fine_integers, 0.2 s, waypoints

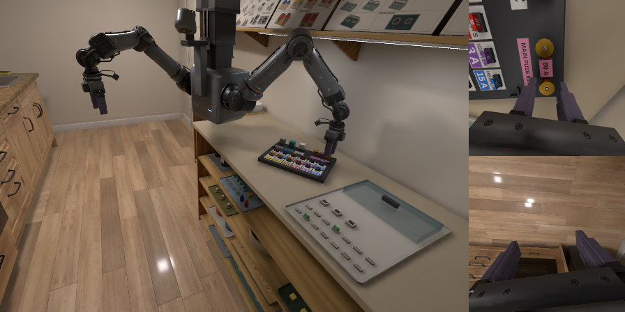R 566 -113 232, 0 0 -100, 0 100 0, 94. L -238 592 61, 0 0 -100, -100 -2 0, 36. Base. Camera 813 1037 572, -60 -64 -47, -75 66 5
56555,-11290,23239,3,31414,5,9400,-23808,59205,6098,22474,-21944,18,3579,0,0,0

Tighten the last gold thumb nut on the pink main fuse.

56556,-11290,23237,4,31415,5,9400,-23797,59198,6123,24814,-19260,19,3579,20,-6,1
